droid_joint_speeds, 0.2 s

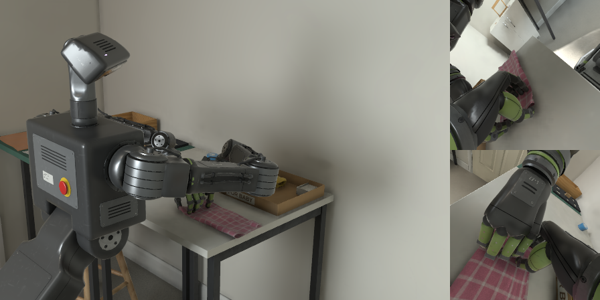R joints 78 16 -89 76 105 -55 -35, 474 67 17, -11 3 -99, 4 100 2, 39, tips 15 20 124, 21 74 125, 4 74 126, -13 74 121, -27 76 109. L joints 79 46 -94 111 98 -46 -36, 403 71 16, 6 -3 -100, 2 100 -3, 39, tips 15 -20 124, 21 -74 126, 4 -74 125, -13 -74 122, -28 -76 109. Torso joints 301. Base. Camera -680 -1190 753, 67 67 -31, 71 -70 2

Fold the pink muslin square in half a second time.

[-0.03, 0.00, 0.00, -0.01, -0.01, 0.01, -0.02, 0.59, -0.001, 0.005, 0.001, 0.000, 0.000, 0.000, 0.000, 0.000, 0.000, 0.000, 0.000, 0.000, 0.000, 0.000, 0.000, 0.00, 0.00, 0.00, 0.00, 0.00, 0.00, 0.00, 0.59, 0.000, 0.000, 0.000, 0.000, 0.000, 0.000, 0.000, 0.000, 0.000, 0.000, 0.000, 0.000, 0.000, 0.000, 0.000, 0.000, 0.000, 0.000, 0.00]
